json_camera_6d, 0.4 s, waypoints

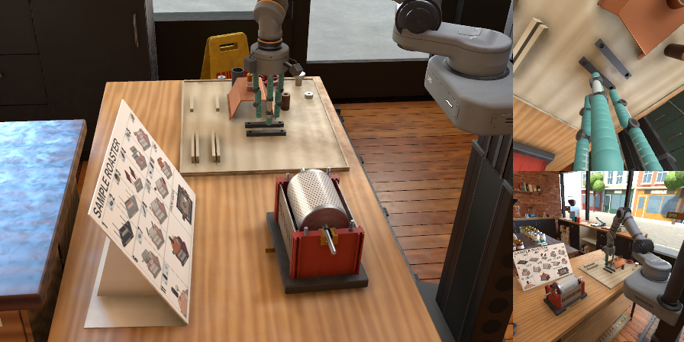R 32 -155 1714, -1 84 54, -6 -54 84, 42. Base. Camera 877, 2 -84 -54
{"arm": {"position": [0.032, -0.155, 1.714], "rotation": [-0.998, 0.023, -0.056, -0.060, -0.540, 0.840], "gripper": 0.042}, "base": [0.000, 0.000, 0.000]}

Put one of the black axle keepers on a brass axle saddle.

{"arm": {"position": [0.029, -0.148, 1.733], "rotation": [-0.996, 0.038, -0.078, -0.086, -0.539, 0.838], "gripper": 0.042}, "base": [0.000, 0.000, 0.000]}
